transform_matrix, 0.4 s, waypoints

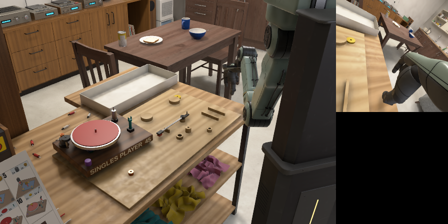R 682 -147 106, -1 0 -100, 99 -10 -1, 45, tips 20 12 147, 20 99 147, 8 52 90, -13 48 80. Base. Camera -682 571 869, 82 -23 -52, -27 -96 0
matrix: 0.100 0.995 -0.006 0.682 0.995 -0.100 -0.004 -0.147 -0.005 -0.006 -1.000 0.106; gripper: 0.045; thumb: 0.020 0.012 0.147; index: 0.020 0.099 0.147; middle: 0.008 0.052 0.090; ring: -0.013 0.048 0.080
base: 0.000 0.000 0.000

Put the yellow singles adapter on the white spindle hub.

matrix: -0.249 0.969 0.004 0.742 0.969 0.249 0.004 -0.040 0.003 0.004 -1.000 0.082; gripper: 0.030; thumb: 0.022 0.023 0.129; index: 0.021 0.090 0.132; middle: 0.007 0.053 0.090
